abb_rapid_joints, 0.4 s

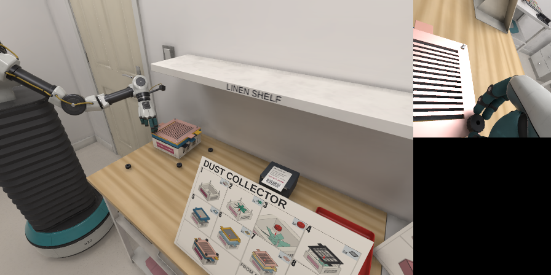R joints 37 23 61 -18 -103 92, 478 -535 118, 0 0 -100, -35 -94 0, 24, tips 16 29 124, 24 68 125, 7 69 125, -10 43 56, -22 42 51. Torso joints 376. Base. Camera 81 -1375 647, 56 62 -55, 74 -67 -1
MoveAbsJ [37.1,23.5,61.2,-18.5,-102.8,92.1], vmax, fine, tool0;
g_MoveTo 24.2;
Set_thumb [15.6,29.3,123.7];
Set_index [23.9,68.1,125.0];
Set_middle [6.6,69.0,124.9];
Set_ring [-10.0,43.3,55.5];
Set_little [-22.0,41.5,50.6];
Set_torso [375.7];
Set_base [0.0,0.0,0.0];

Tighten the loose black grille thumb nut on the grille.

MoveAbsJ [16.8,35.7,87.7,4.5,-82.3,55.3], vmax, fine, tool0;
g_MoveTo 29.6;
Set_thumb [15.5,24.9,123.8];
Set_index [23.9,69.3,125.0];
Set_middle [6.5,68.9,124.9];
Set_ring [-10.0,41.0,61.3];
Set_little [-21.6,39.9,55.3];
Set_base [0.1,0.2,0.0];
